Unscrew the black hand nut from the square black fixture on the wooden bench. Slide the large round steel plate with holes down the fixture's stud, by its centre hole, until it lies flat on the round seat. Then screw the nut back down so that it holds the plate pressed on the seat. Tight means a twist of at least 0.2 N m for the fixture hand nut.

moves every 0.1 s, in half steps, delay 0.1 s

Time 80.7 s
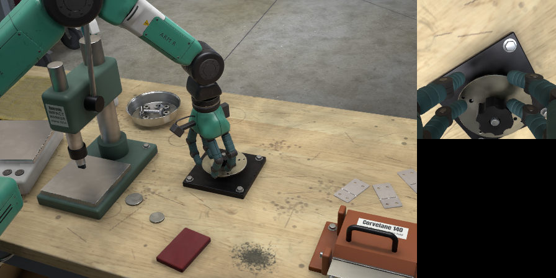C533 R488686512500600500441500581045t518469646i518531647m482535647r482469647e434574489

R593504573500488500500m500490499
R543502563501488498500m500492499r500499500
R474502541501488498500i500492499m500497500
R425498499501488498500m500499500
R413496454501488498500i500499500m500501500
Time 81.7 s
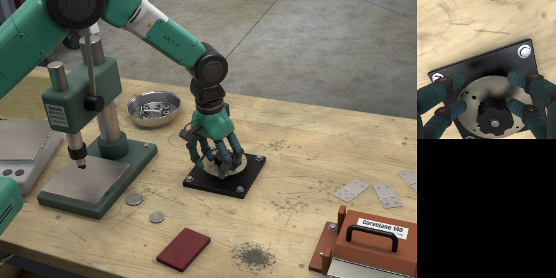C533 R489686511500600500424499565046t518469647i518531647m482535647r482469646e436575488

R517502548m500490499
R491500522501500498500m500489499
R487498509m500496500
R496500502500500500500m500499500
Rm500501500
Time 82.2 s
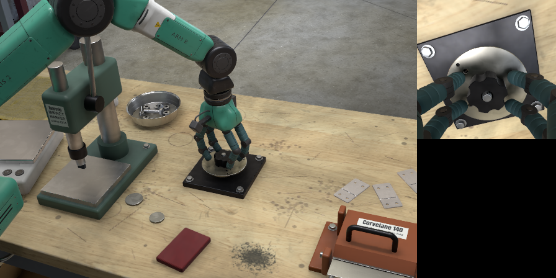C533 R492687519500600500422500563046t518469647i518531647m482530646r482469646e437580492

hold
R500500500500506500500
R501500503500528500500
R501500503500552500500t500508500i500493500m500493500r500507500
R500500500500566500500t500512500i500488500m500489500r500512500
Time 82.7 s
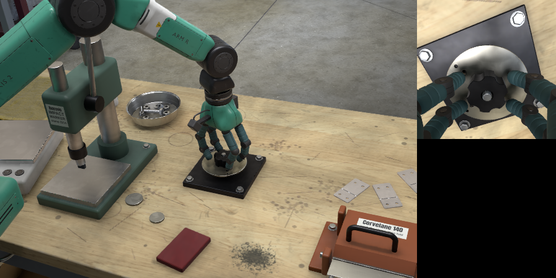C533 R493687520500600500431500572046t518469647i518531647m482530646r482469646e437580492

R500500500500562500500t500508500i500491500m500492500r500508500
R500500500500540500500t500510497i500486496m500487496r500514496
R500500500500524500500t500519491i500473488m500473488r500526488
R500500500500530500500t500528485i500461478m500462479r500538479
R500498500500548500500t500518491i500469485m500473487r500530485
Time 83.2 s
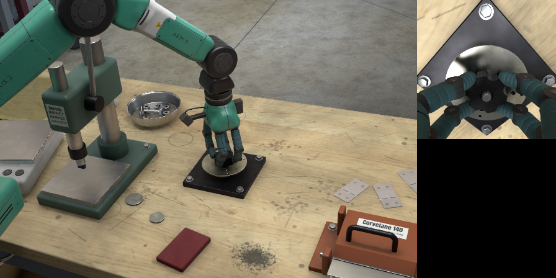C533 R492687519500600500465500594021t519483645i518520645m482517644r482480645e437580492

R500498500500574500500
R501498498500592500500m500475488
R501498498500600500500
R500498500500602500500t499520491i500466482m500471485r500534482
R500498500500604500500t499523488i500462478m500467481r500538478
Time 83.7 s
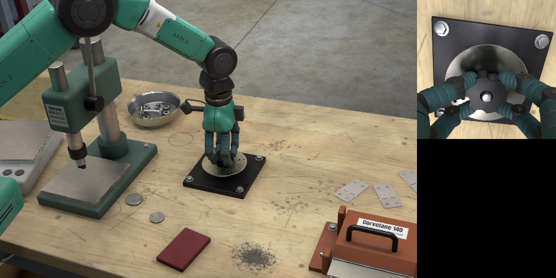C533 R493687519500600500536500593020t519484644i518520645m482516644r482480645e437580492

R500498500500604500500t499525486i500459475m500464478r500541475
R500498500500602500500
R500496500500602500500
R500496500500602500500
R500496500500604500500
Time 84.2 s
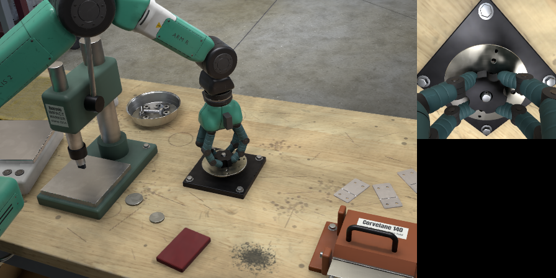C533 R493687519500600500596500529019t519484644i518519645m482516644r482480645e437580492

R500496500500604500500t499522489i500463479m500468482r500538479
R500498500500594500500t499518492i500469484m500474487r500532484
R500498500500560500500t500521490i500465481m500469484r500536481
Rt500526487i500461477m500464479r500539477
R501498498t501528485i500460475m500460475r500541475
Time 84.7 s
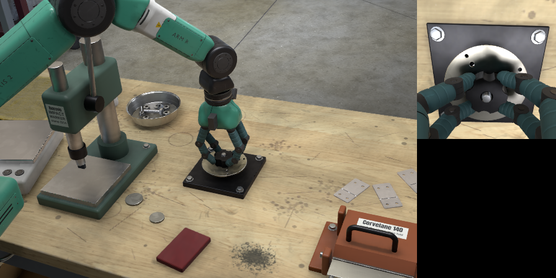C533 R492687520500600500593500463021t518482645i518519645m482519645r482480645e437580493

hold
Rt501526486i500462477m500462477r500539477
R501498498500510500500t500513495i500480492m500480492r500521492
R501498498500504500500t500499500i500501500m500500501r500500501
R501498498500502500500t500498500i500502500m500502500r500498500
R501498498t500496500i500505500m500504500r500496500
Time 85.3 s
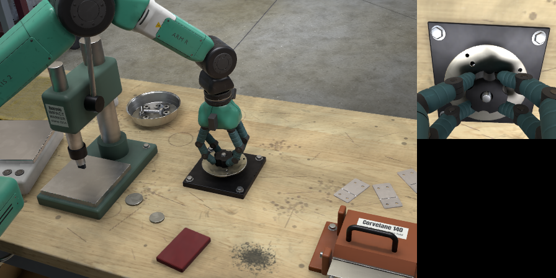C533 R492687520500600500594500466022t518481645i518519645m482519645r482480646e437580492

R500496500t500488500i500512500m500513500r500488499
Rt500485501i500514500m500513501r500487500
R499486502t500486501i500514500m500514501r500485500
R500472500t500487501i500513501m500514501r500487501
R500450500
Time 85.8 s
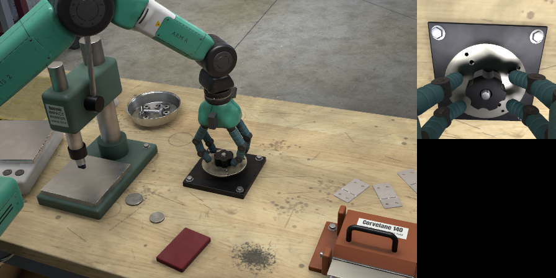C533 R493685519500600500593500464053t518465646i518534646m482532646r482466646e437579492

R498432499
R500418500
R500414500
R500424500
R500440500
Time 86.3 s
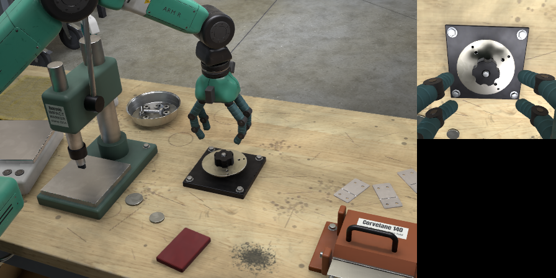C533 R493668519500600500593500464070t518457647i518543647m482542646r482457647e432571490

R500464500
hold
R500498500
hold
hold
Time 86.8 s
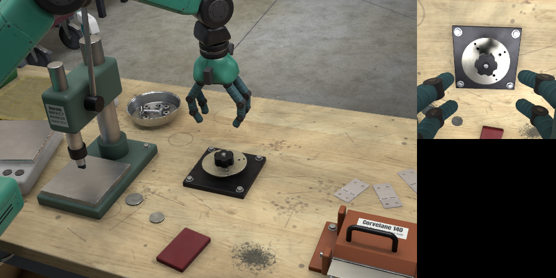C533 R493659519500600500593500464070t518457647i518543647m482542646r482457647e430568489

hold
hold
hold
hold
hold
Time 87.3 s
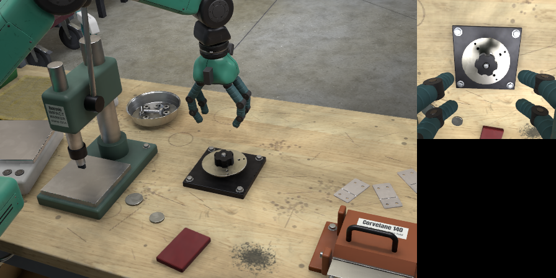C533 R493659519500600500593500464070t518457647i518543647m482542646r482457647e430568489

hold
hold
hold
hold
hold
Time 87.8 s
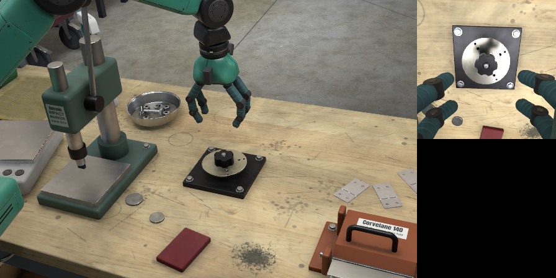C533 R493659519500600500593500464070t518457647i518543647m482542646r482457647e430568489

done
